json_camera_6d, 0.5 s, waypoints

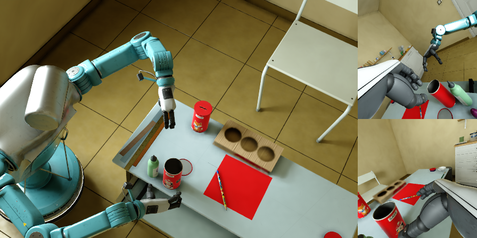R -52 257 1631, 20 -34 92, 96 28 -10, 92, tips 16 -7 124, 21 100 125, 4 100 126. L -44 12 1670, 1 76 64, -26 -62 74, 20, tips 15 -29 124, 21 -65 125, 4 -65 125. Camera 1669, 7 -54 -84
{"right": {"position": [-0.052, 0.257, 1.631], "rotation": [0.222, -0.898, -0.381, 0.955, 0.279, -0.099], "gripper": 0.092, "thumb": [0.016, -0.007, 0.124], "index": [0.021, 0.100, 0.125], "middle": [0.004, 0.100, 0.126]}, "left": {"position": [-0.044, 0.012, 1.670], "rotation": [-0.967, 0.172, -0.190, -0.256, -0.621, 0.741], "gripper": 0.020, "thumb": [0.015, -0.029, 0.124], "index": [0.021, -0.065, 0.125], "middle": [0.004, -0.065, 0.125]}}

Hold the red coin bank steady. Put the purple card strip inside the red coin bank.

{"done": true}
